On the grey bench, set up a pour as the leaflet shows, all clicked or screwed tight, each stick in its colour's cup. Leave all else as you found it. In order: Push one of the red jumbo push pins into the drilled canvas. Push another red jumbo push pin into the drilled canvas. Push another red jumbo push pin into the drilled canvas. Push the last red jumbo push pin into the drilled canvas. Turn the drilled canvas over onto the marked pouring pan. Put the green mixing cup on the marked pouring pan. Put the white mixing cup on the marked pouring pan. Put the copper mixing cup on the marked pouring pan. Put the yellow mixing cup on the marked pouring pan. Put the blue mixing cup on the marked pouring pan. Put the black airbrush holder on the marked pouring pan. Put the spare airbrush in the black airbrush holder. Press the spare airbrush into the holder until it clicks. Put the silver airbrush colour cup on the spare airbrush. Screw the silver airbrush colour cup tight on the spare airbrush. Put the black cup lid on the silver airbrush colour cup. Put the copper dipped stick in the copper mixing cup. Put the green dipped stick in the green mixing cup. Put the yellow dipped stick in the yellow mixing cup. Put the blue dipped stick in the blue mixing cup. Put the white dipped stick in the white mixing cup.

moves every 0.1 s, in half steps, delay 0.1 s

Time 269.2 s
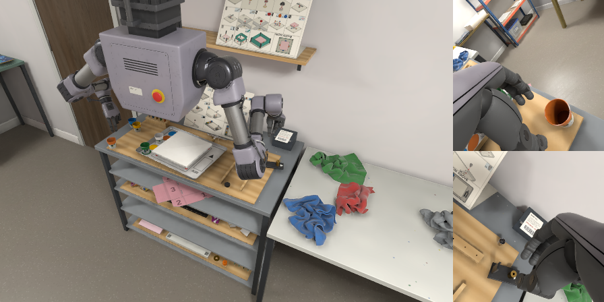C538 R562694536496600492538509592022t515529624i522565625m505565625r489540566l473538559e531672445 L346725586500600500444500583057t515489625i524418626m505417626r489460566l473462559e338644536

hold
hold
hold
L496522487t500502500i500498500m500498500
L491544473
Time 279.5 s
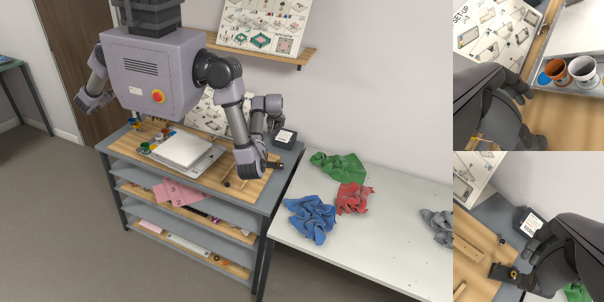C538 R563694536496600492538509592022t515529624i522565625m505565625r489540566l473538559e531671445 L386728616501600501404501471057t515489625i524417626m505417626r489460566l473463559e352658535

L412490535499468502500
L420490533500470500500
L433492529500474500500
L443494522499480502500
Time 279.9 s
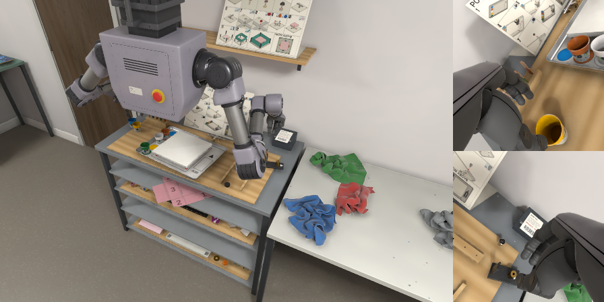C538 R563694536496600492538509592022t515529624i522565625m505565625r489540566l473538559e531671445 L368726623501600500413501450057t515489625i524417626m505417626r489460566l473463559e344650538

L469496513499488502500
L488498505
hold
hold
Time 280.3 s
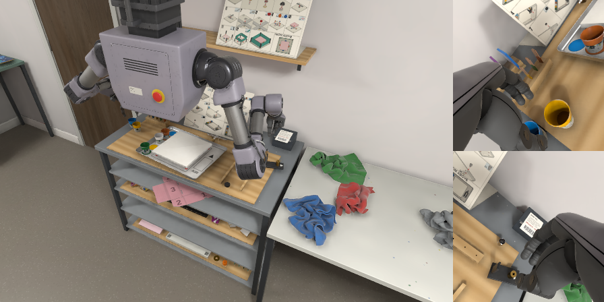C538 R563694536496600492538509592022t515529624i522565625m505565625r489540566l473538559e531672445 L362725625500600499417500444057t515489625i524417626m505417626r489460566l473463559e342647539

hold
hold
hold
L503500499
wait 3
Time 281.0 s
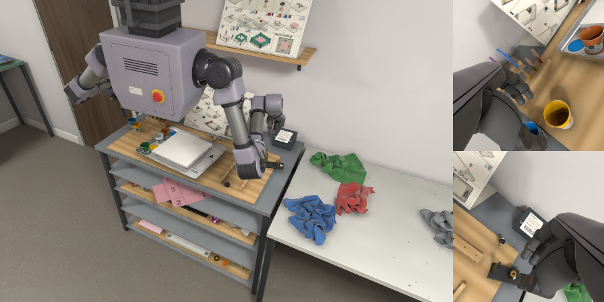C538 R563694536496600492538509592022t515529624i522565625m505565625r489540566l473538559e531672445 L363725625500600500417500444057t515489625i524417626m505417626r489460566l473463559e342647539

L512522495t500502500i500498500m500498500
L523542490
L531556487
L528556490503502499500
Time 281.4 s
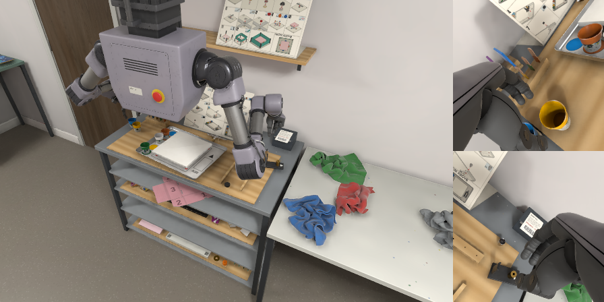C538 R563694536496600492538509592022t515529624i522565625m505565625r489540566l473538559e531672445 L365729624500600499417500444060t515490625i524416626m505415626r489460566l473463559e345651538

L518552491
L510546494
L503536499
L500526500
